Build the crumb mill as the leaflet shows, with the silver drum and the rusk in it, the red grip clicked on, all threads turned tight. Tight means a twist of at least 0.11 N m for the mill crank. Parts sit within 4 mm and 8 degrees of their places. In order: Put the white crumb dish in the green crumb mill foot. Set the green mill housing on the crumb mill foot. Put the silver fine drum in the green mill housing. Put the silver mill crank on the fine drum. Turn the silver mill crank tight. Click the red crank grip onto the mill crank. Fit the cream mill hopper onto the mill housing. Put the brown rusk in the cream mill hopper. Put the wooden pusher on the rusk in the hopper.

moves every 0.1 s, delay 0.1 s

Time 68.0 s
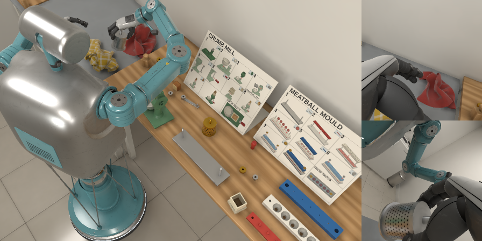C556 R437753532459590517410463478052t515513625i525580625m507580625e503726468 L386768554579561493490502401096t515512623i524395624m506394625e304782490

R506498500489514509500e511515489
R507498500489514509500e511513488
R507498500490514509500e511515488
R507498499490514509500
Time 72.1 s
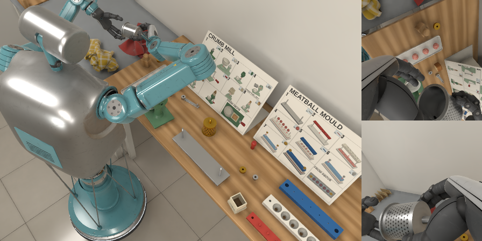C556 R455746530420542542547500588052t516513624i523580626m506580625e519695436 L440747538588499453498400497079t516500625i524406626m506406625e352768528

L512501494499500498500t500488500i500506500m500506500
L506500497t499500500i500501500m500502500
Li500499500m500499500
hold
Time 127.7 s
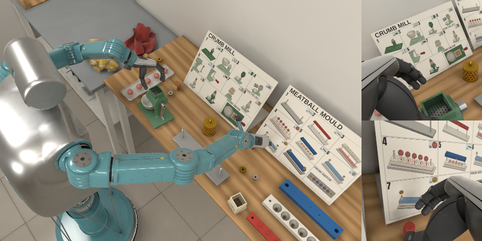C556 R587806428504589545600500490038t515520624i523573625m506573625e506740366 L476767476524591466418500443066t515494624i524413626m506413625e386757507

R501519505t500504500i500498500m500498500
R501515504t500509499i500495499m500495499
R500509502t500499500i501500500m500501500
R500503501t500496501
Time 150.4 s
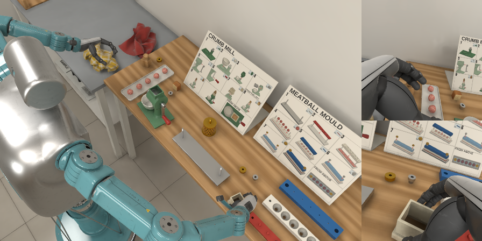C556 R563813363480590538589500546059t515510624i524584625m507584625e493735310 L424768514571561464453503412064t516493624i524414626m506414625e310717507

Rt500505500i500495500
Rt500505500i500495500m500495500
Rt500504500i500495500m500495500
Rt500504500i500495500m500495500
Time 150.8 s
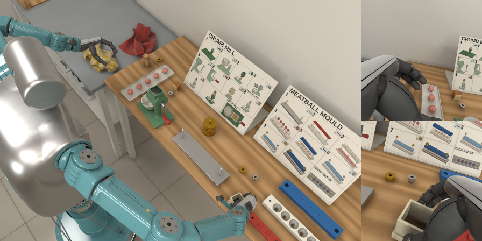C556 R563813362480590538589500545047t515516624i524578625m507578625e493735310 L424768514571561464453503412064t516493624i524414626m506414625e310717507

Rt500504500i500495500m500495500
Ri500498500m500499500
Rt501516497i499493498m500494498
Rt502527493i499488497m499489496
Rt502529492i499486497m499487496
Rt502530492i499484497m499485496
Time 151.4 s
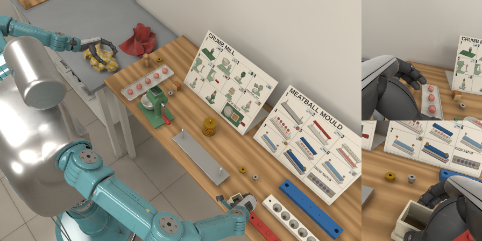C556 R563813362480590538589500545040t515519624i524574625m506574625e493735310 L424768514571561464453503412064t516493624i524414626m506414625e310717507

hold
hold
hold
R500487500
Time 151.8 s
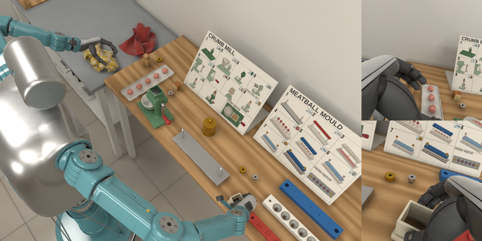C556 R563813362480590538589500545040t515519624i524574625m506574625e493735310 L424768514571561464453503412064t516493624i524414626m506414625e310717507

R499472500
R498457502
R495450506
R488452517501500500500
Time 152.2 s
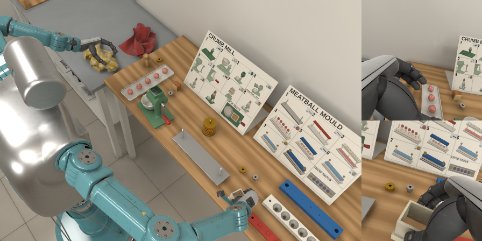C556 R562797363481591538589500545040t515519624i524574625m506574625e489729305 L424767514571561464453503412064t516493624i524414626m506414625e310717507

R479459528501499500500
R472470537501498500500
R469477541
R467483543501498500500
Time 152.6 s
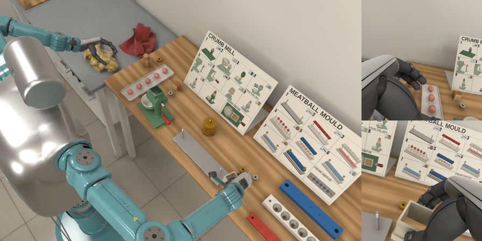C556 R551784377481590538588499547040t515519624i524574625m506574625e486726301 L424768514571561464453503412064t516493624i524414626m506414625e310717507

R467485544502498500500
R466486545
R466487545502499500500
R466487544502498500500
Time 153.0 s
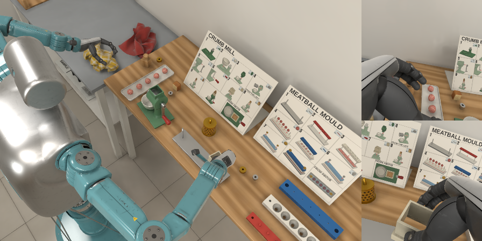C556 R537778396480590539587498549040t515519624i524574625m506574625e488726303 L424768514571561464453503412064t516493624i524414626m506414625e310717507

R466487544
R466487545501498500500
R466487545501498500500e519503525
R466487544501498500500e520500529
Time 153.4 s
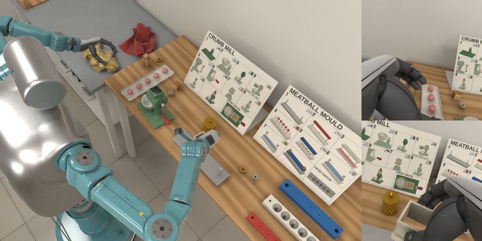C556 R523772414479589540586497551040t515519624i524574625m506574625e494728311 L424768514571561464453503412064t516493624i524414626m506414625e310717507

R466486544502498500500t504530491e520501533
R466487544e520505537
R466487544501498500500 L500500500
R466487544501498500500
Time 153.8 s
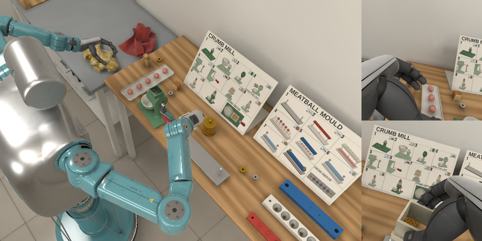C556 R509767432479589541585496553040t516519624i524574625m506574625e502729326 L424767514571561464453503412064t516493624i524414626m506414625e310717507

R466487544501498500500
R466487544501498500500
R466487545502498499500e509497555
R466487545502498499500
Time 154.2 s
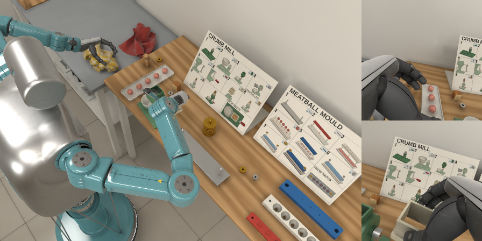C556 R494761451478588542583495555040t516519624i524574625m506574625e508730347 L424768514571561464453503412064t516493624i524414626m506414625e310717507

R466488544501498500500
R468491542501498500500
R471495537e494497547
R480505525501499500500
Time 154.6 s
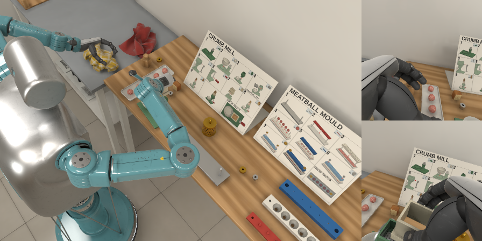C556 R481758468477588542582494557040t516519624i524574625m506574625e507729369 L424768514571561464453503412064t516493624i524414626m506414625e310717507

R490513512
R497512503
hold
hold
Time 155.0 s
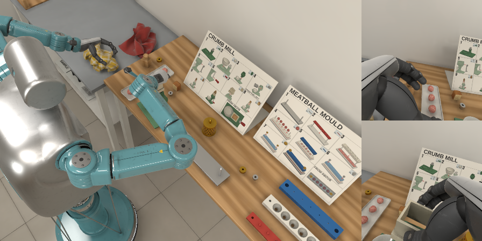C556 R478761471477587543581494558040t516519624i524574625m506574625e506731373 L424768514571561464453503412064t516493624i524414626m506414625e310717507

Rt502529491i498484496
hold
R501501500
R501504500
R502506500499500499500
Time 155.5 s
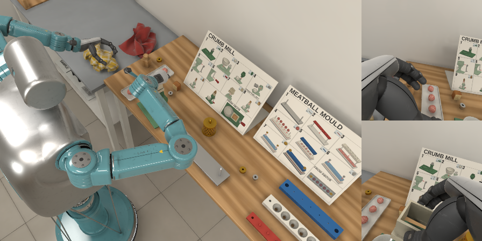C556 R478762471477587543581493558040t516519624i523574625m506574625e506731373 L424768514571561464453503412064t516493624i524414626m506414625e310717507

R502506500
R501505500
R500504500
R500503500t501530492m500486495
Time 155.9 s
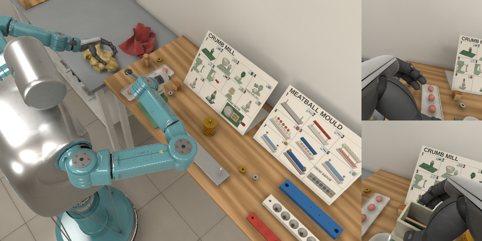C556 R479764471477588542581493558040t516519624i523574625m506574625e506732373 L424768514571561464453503412064t516493624i524414626m506414625e310717507

R501502502
R501501503
R500500502499500500500
R500500502498500500500
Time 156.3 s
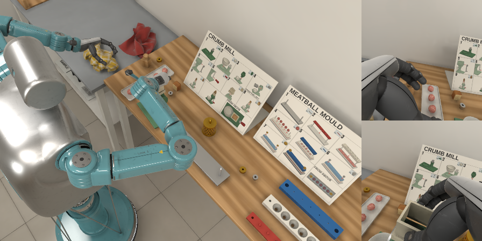C556 R479765472477588542581494558040t515519624i523573625m506574625e505733373 L424768514571561464453503412064t516493624i524414626m506414625e310717507

R500501502497499501500
R501502503495499501500
R501503503495500501500
R500505502496500501500
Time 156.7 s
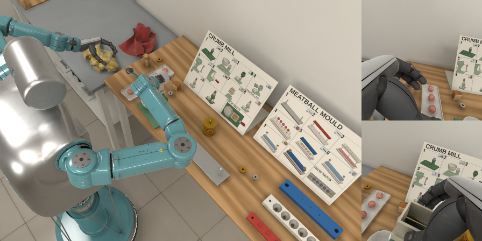C556 R479765473476590537581498559040t515519624i523573625m506574625e505731376 L424768514571561464453503412064t516493624i524414626m506414625e310717507

R500505501498500500500
R500504500
R500504500
R500505500
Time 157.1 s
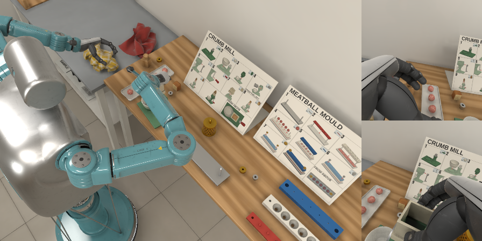C556 R479767473476591534581500558040t515519624i523573625m507574625e505732377 L424768514571561464453503412064t516493624i524414626m506414625e310717507

R500505500
hold
R501502499
hold
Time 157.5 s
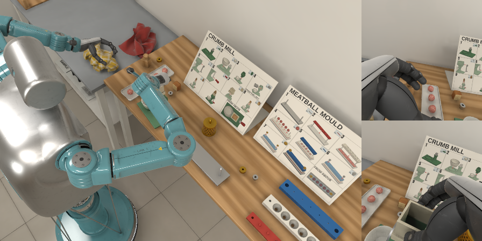C556 R479768473476591535581499559040t515519624i523573625m507574625e505733376 L424768514571561464453503412064t516493624i524414626m506414625e310717507

hold
R500502500
R500500500
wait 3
Rt502526493i499487497m500488496
Rt501511498i500495499m500495499
Rt500499500i500501500m499500500
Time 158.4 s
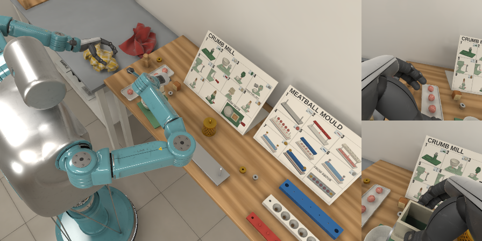C556 R479768473476591534581500559040t515518624i524574625m507574625e505733376 L424768514571561464453503412064t516493624i524414626m506414625e310717507

Rm500501500
Rt500499500i500501500m500502500
Rt500499500i500502500m500502500
Rt500496500i500504500m500504500
Rt500493500i500507500m500506500
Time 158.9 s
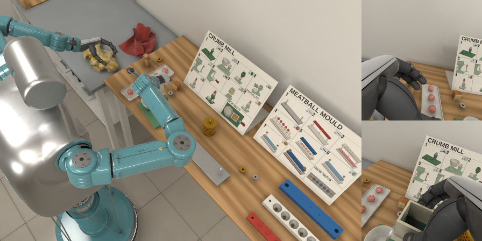C556 R479768473476591534581499559046t515516624i524576625m507577625e505733376 L424768514571561464453503412064t516493624i524414626m506414625e310717507

Rt500495500i500505500
Rt500498500
R500499500i500501500
R501491499t500497500i500504500m500504500
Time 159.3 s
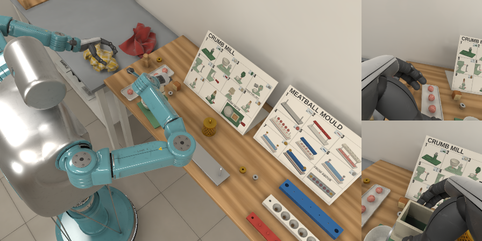C556 R479768473476591534581499559057t515510624i524582625m507582625e505733376 L424768514571561464453503412064t516493624i524414626m506414625e310717507

R502480498
R502474497
R502475496
R501483497
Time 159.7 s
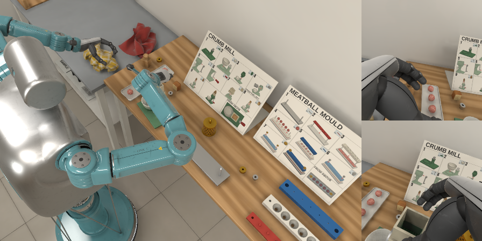C556 R480761472476591535581499559063t515508624i524586625m507586625e505728376 L424768514571561464453503412064t516493624i524414626m506414625e310717507

R501493499
hold
hold
hold
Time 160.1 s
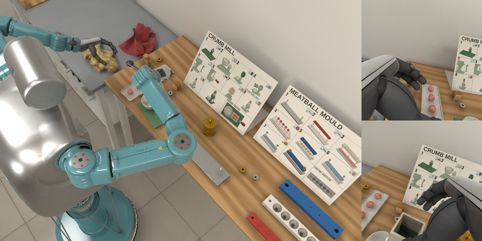C556 R480757471476591535581499559063t515508624i524586625m507586625e505727376 L424768514571561464453503412064t516493624i524414626m506414625e310717507

hold
Lt499503500i498495500m499510497
Lt499510500i495489500m499527485
Lt500516500i494487500m499536467
Lt500515499i494489499m500529458
Lt500510499i496492498m501515471
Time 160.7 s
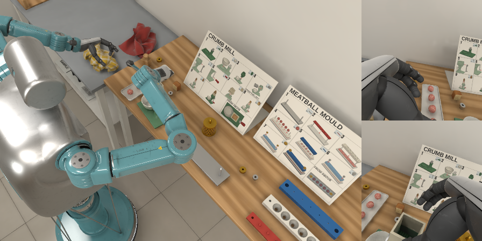C556 R480757471476591534581499559063t515508624i524586625m507586625e505727376 L424768514571561464453503412067t515506624i518400626m505448600e310717507

Lt500504499m501504487
Lm501502493
Lm500500495
R501500497501501501500
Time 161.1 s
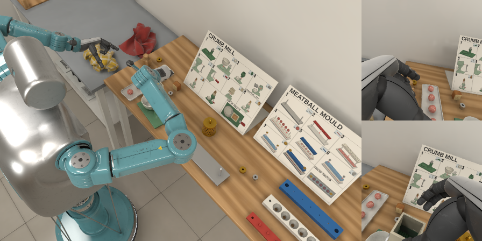C556 R480757471476591534581499559063t515508624i524586625m507586625e505727376 L424768514571561464453503412072t515512623i516394624m506457577e310717507

R506500488502502501500
R512500477504503502500
R518500465507504503500e508505451
R521501456509505504500
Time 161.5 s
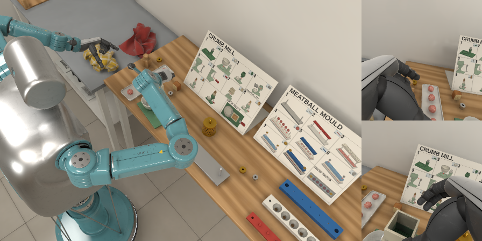C556 R484757465475589539583499556063t515508624i524586625m507586625e507729364 L424768514571561464453503412072t515512623i516394624m506456575e310717507

R523501452510506505500
R524501452510507505500
R524501453510507505500
R523501452510506505500
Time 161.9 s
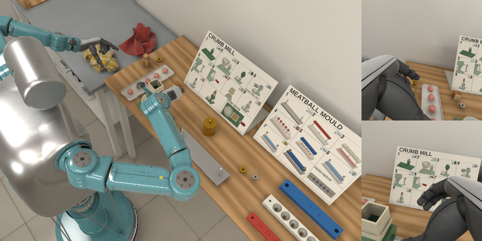C556 R493757446474580554588497548063t515508624i524586625m507586625e505732336 L424768514571561464453503412072t515512623i516394624m506456575e310717507

R523502452510506505500
R524503452509506505500
R524504452509506505500
R522507455509506504500
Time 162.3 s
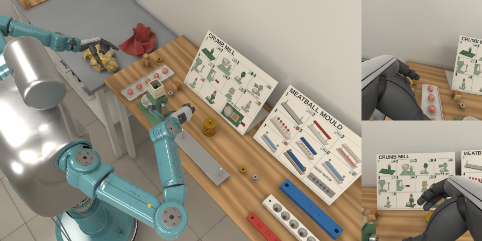C556 R503758427474570567592497539063t515508624i524586625m507586625e493728309 L424768514571561464453503412072t515512623i516394624m506456575e310717507

R519514462508505504500
R514520472506504503500
R508522486
R502519496
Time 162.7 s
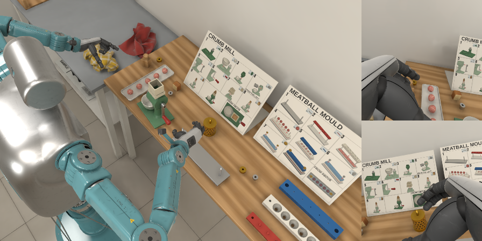C556 R510764413476561575594497533063t515508624i524586625m507586625e483724299 L424768514571561464453503412072t515512623i516394624m506456575e310717507

R500511500
hold
hold
hold
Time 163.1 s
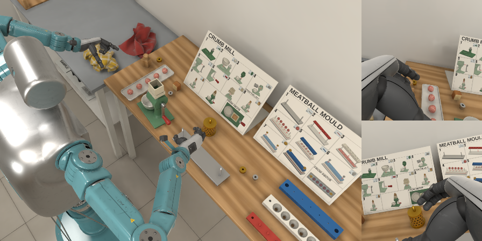C556 R510768412476561575594498533063t515508624i524586625m507586625e484724299 L424768514571561464453503412072t515512623i516394624m506456575e310717507

B505505500
B515516500
B525527500
B532534501
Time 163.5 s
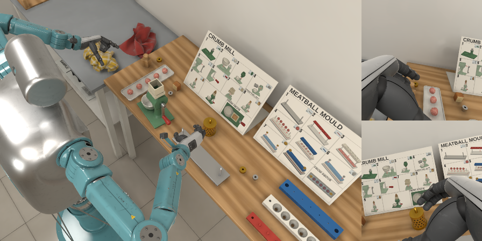C556 R511767420476561575595497533063t515508624i524586625m507586625e484724307 L424767522571561465453503412072t515512623i516394624m506456575e310717515

B533535501
B527530500
B517520500
hold
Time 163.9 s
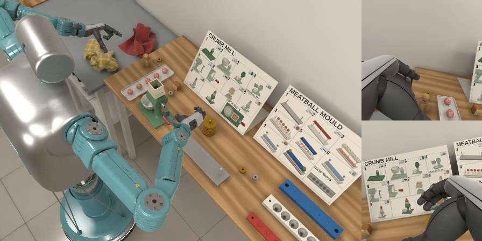C556 R511768439475561575594498533063t515508624i524586625m507586625e485724325 L425768541571561464453502412072t515512623i516394624m506456575e311717533

hold
hold
hold
hold
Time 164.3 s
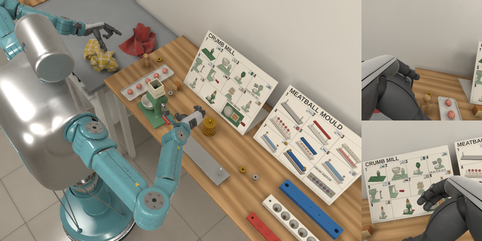C556 R511767438475561575594498533063t515508624i524586625m507586625e485724325 L425767540571561465453503412072t515512623i516394624m506456575e311717532

hold
hold
hold
hold
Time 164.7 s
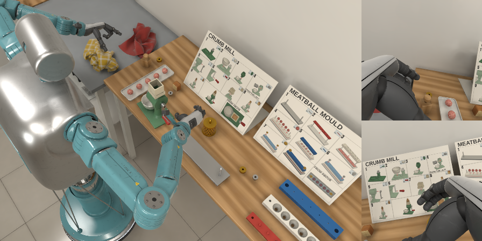C556 R511767438475561575594498533063t515508624i524586625m507586625e485724325 L425768540571561465453503412072t515512623i516394624m506456575e311717532

L505502499503503500500t501499500i500501500
L511504497506506501500t500494502i499506502
L515507496508508501500t500489501i500511501e503545502
L516508496509510501500t500485501i500515501e505556500
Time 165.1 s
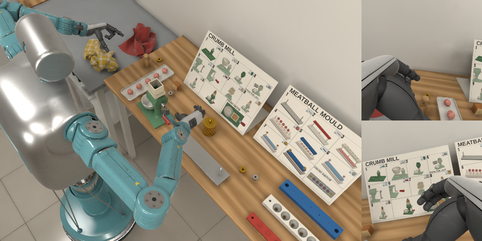C556 R511767438475561575594498533063t515508624i524586625m507586625e485724325 L428770539568564464447508415063t515506625i515401625m506456575e311726534

L520507493510512501500i500512500e512555501
L521509492512513502500t500490500i500511500e519546502
L524509491513514502500t500496500i500505500
L524510491513515502500t500495500i500504500
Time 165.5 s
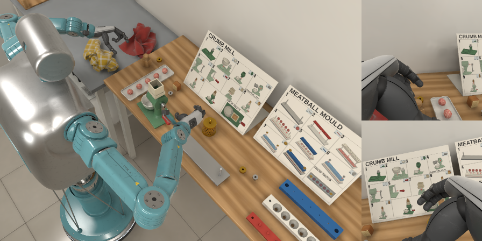C556 R511767438476561575594498533063t515508624i524586625m507586625e485724325 L436773536559572463433519429042t515493625i515416625m506456575e318746534

L523510492513515502500t500496500i500502500
L523510492513514502500
L523510492513514502500t500499500i500503500m500500499
L523510491513514501500t500493499i500509499m500500497
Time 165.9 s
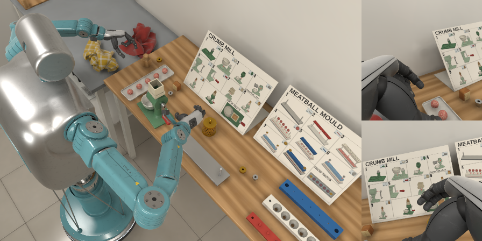C556 R511767438476561575594498533063t515508624i524586625m507586625e485724325 L446778532549580465419528449037t515489625i515418625m506456574e330754537

L523509492513514501500t499500500i500501500m500501500
L523509492513514502500t500501500i500497500m500500501
L523509491513514502500
L523510491512514502500
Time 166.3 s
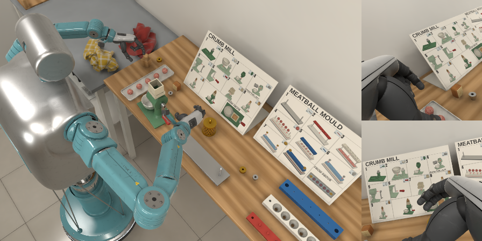C556 R511767438476561575594498533063t515508624i524586625m507586625e485724325 L455782529541587472410533472036t515488625i515419625m506456574e342758539

L523510491512514502500
L523510491513514501500
L522510491513514501500
L522510491513514502500
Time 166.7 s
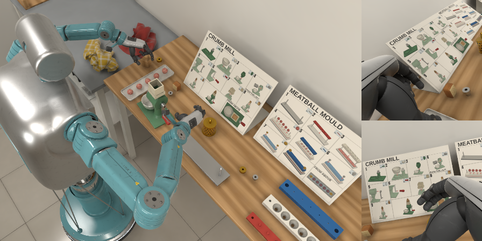C556 R511767438476561575594498533063t515508624i524586625m507586625e485724325 L464786526534592480406534497037t515489625i515418625m506456574e354759539

L523510491512513502500
L523510491512513502500
L523510491512514501500
L522510491513514501500
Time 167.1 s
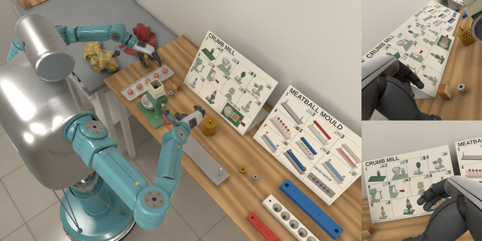C556 R511767438476561575594498533063t515508624i524586625m507586625e485724325 L474791522528595490407530522037t515489625i515418625m506456574e367760538

L522510491513514501500
L522510491513514502500
L523510491512514502500
L523510491512514502500
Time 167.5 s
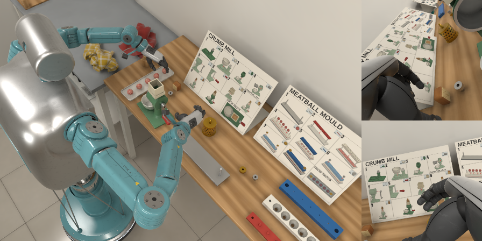C556 R511767438476561575594498533063t515508624i524586625m507586625e485724325 L483795519525597503413521545037t515489625i515418625m506456574e380758535

L522510490513514501500
L522511490513513501500
L521510491512513502500
L520510492511512502500
